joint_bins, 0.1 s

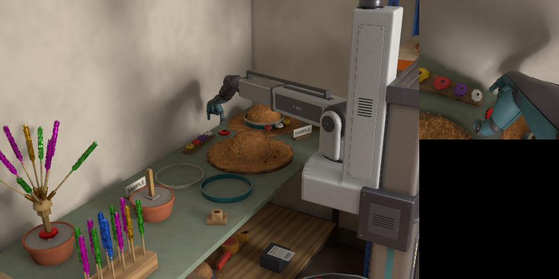R joints 24 87 214 10 -51 -16, 793 -292 867, 0 1 -100, 98 -21 0, 43, tips 15 5 122, 15 90 122, 7 36 86, -9 31 78, -18 32 70. Torso joints 607. Base. Camera -449 1475 1696, 54 -74 -40, -82 -57 -5

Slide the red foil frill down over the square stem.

133 127 140 130 128 123 119 128 128 128 128 128 128 128 128 128 128 128 128 128 128 128 128 128 128 128
